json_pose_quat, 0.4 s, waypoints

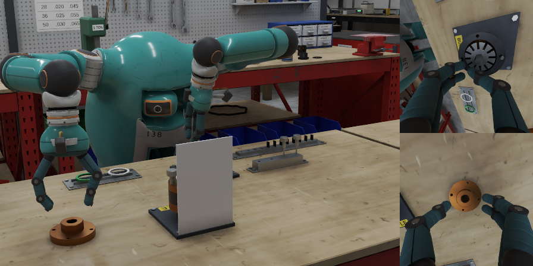R 650 -428 937, 14 -5 -99, -26 -96 1, 58, tips 0 -38 145, 12 37 146, -12 37 146. L 422 -45 960, -30 -3 -95, 93 -23 -29, 3, tips 0 11 145, 12 -10 147, -12 -9 146. Base. Camera 1627 -632 1320, -86 43 -26, 45 89 -2
{"right": {"position": [0.650, -0.428, 0.937], "rotation": [0.015, 0.989, -0.132, 0.072], "gripper": 0.058, "thumb": [0.000, -0.038, 0.145], "index": [0.012, 0.037, 0.146], "middle": [-0.012, 0.037, 0.146]}, "left": {"position": [0.422, -0.045, 0.960], "rotation": [0.085, -0.772, -0.616, 0.130], "gripper": 0.003, "thumb": [0.000, 0.011, 0.145], "index": [0.012, -0.010, 0.147], "middle": [-0.012, -0.009, 0.146]}, "base": [0.000, 0.000, 0.000]}

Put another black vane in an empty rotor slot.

{"right": {"index": [0.012, 0.036, 0.147]}, "left": {"position": [0.389, 0.104, 0.948], "rotation": [0.087, -0.860, -0.488, 0.120], "gripper": 0.005, "thumb": [0.000, 0.012, 0.145], "middle": [-0.012, -0.010, 0.146]}}
